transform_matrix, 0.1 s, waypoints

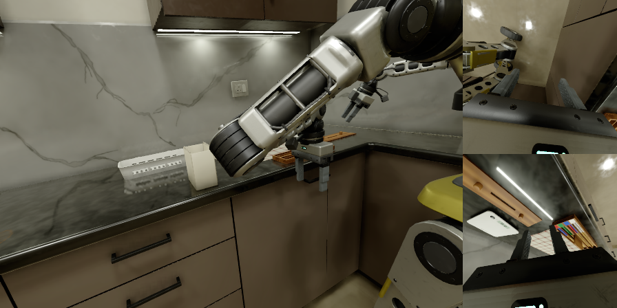R 590 -168 976, 37 38 -85, -92 29 -27, 38. L 260 220 868, 1 0 -100, 98 21 1, 79. Camera -257 542 1139, 95 -18 -27, -21 -97 -11
right matrix: -0.145 -0.916 0.374 0.590 -0.877 0.293 0.380 -0.168 -0.458 -0.273 -0.846 0.976; gripper: 0.038
left matrix: -0.205 0.979 0.007 0.260 0.979 0.205 0.002 0.220 0.000 0.007 -1.000 0.868; gripper: 0.079

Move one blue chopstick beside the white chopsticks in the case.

right matrix: -0.427 -0.763 0.485 0.622 -0.715 0.613 0.337 -0.158 -0.554 -0.203 -0.807 0.953
left matrix: -0.205 0.979 0.007 0.260 0.979 0.205 0.001 0.220 0.000 0.007 -1.000 0.868
